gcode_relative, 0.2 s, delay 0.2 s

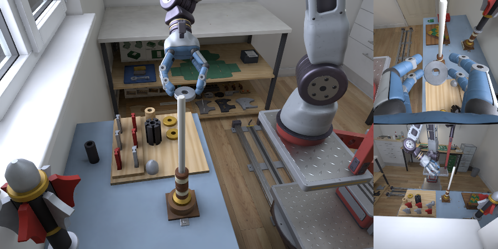R 698 33 327, 4 78 -62, 100 -6 -1, 53, tips 18 -35 147, 18 35 147, -18 34 146, -18 -35 147. Base. Camera 790 617 686, -13 -77 -63, -99 16 1

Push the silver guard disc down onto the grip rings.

G91 G1 X6.5 Y25.6 Z34.2 A0.2 B-0.1 C-0.9 S53.2
M100 (middle) 0.0 0.3 1.5
